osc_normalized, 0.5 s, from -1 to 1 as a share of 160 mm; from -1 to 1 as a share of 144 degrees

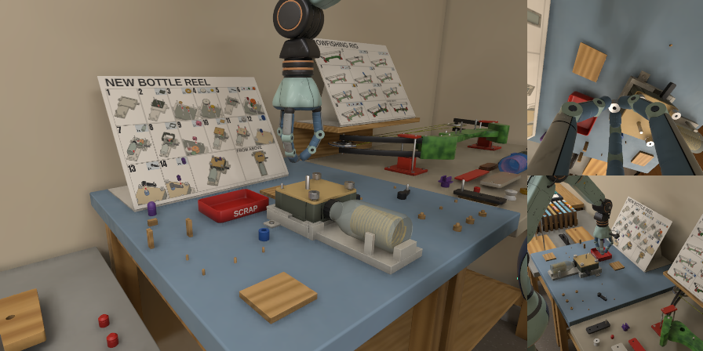R 469 158 108, 1 -1 -100, -100 8 -1, 13, tips 0 -15 147, 13 7 146, -13 8 147. Base. Camera -22 610 243, 77 -58 -26, -60 -80 -1

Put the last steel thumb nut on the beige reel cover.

[-0.253, 0.439, -0.071, 0.002, 0.002, 0.131, 1.00, 0.000, 0.000, 0.000, 0.000, 0.000, 0.000, 0.000, 0.000, 0.000, 0.000, 0.000, 0.000]
